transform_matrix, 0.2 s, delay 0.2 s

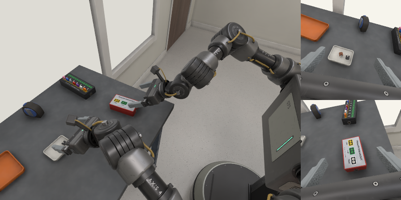R 692 45 961, 82 0 -57, 0 -100 0, 110. L 823 311 978, 85 -7 -53, -9 -100 -1, 110. Camera 477 545 1524, 20 -65 -73, -94 -35 5
right matrix: 0.569 0.000 0.822 0.692 0.004 -1.000 -0.002 0.045 0.822 0.005 -0.569 0.961; gripper: 0.110
left matrix: 0.526 -0.086 0.846 0.823 -0.051 -0.996 -0.070 0.311 0.849 -0.006 -0.529 0.978; gripper: 0.110

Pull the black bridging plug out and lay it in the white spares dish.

right matrix: 0.572 -0.003 0.820 0.678 0.005 -1.000 -0.006 0.045 0.820 0.007 -0.572 0.984
left matrix: 0.526 -0.086 0.846 0.823 -0.051 -0.996 -0.070 0.312 0.849 -0.006 -0.528 0.978
